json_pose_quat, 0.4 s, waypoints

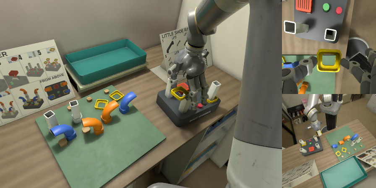R 543 79 226, -1 0 -100, -69 -72 1, 55, tips 0 -41 176, 30 95 176, 0 38 178, -30 95 176. Camera -29 191 706, 73 6 -69, 16 -98 8
{"arm": {"position": [0.543, 0.079, 0.226], "rotation": [0.002, 0.928, -0.371, -0.003], "gripper": 0.055, "thumb": [0.000, -0.041, 0.176], "index": [0.030, 0.095, 0.176], "middle": [0.000, 0.038, 0.178], "ring": [-0.030, 0.095, 0.176]}}

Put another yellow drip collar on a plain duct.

{"arm": {"position": [0.585, 0.036, 0.213], "rotation": [0.002, 0.904, -0.427, 0.000], "gripper": 0.040, "thumb": [0.000, -0.035, 0.175], "index": [0.030, 0.095, 0.177], "middle": [0.000, 0.028, 0.176]}}
